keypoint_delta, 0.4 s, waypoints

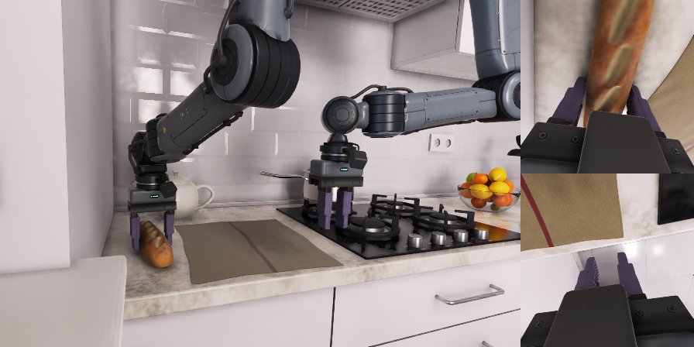R 152 164 621, 0 100 0, 94 0 35, 30. L -233 242 687, 0 100 0, 87 0 49, 60. Base. Camera 261, 0 12 99, 100 -4 0

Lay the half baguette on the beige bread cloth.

R500500500 L560457517501500478497499519 B500500500
